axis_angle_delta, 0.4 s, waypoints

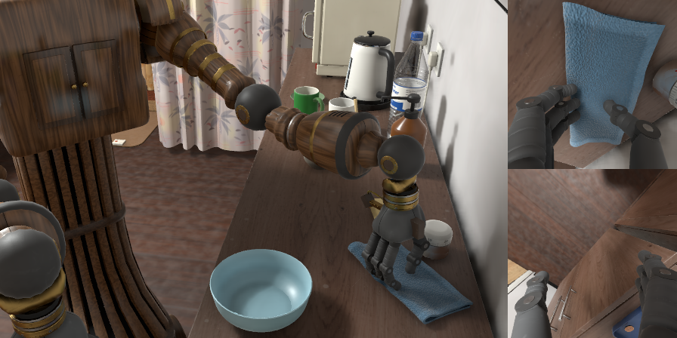R 699 -237 853, 0 0 -100, 0 100 0, 126, tips 0 -75 145, 23 74 147, 0 74 147, -23 74 147. L 763 360 826, 11 5 -99, 16 98 7, 33, tips 0 26 145, 23 -31 146, 0 -25 147, -23 -25 147. Camera 1202 -276 1446, -72 50 -49, 57 82 0

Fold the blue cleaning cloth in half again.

right position: 0.0 0.0 0.1
left position: 0.2 0.8 0.0; rotation: 0.64 -0.77 0.04 0.1; gripper: 6.1; thumb: 0.0 1.1 0.0; index: 0.0 -1.4 0.1; middle: 0.0 -1.6 0.0; ring: 0.0 -1.0 0.0
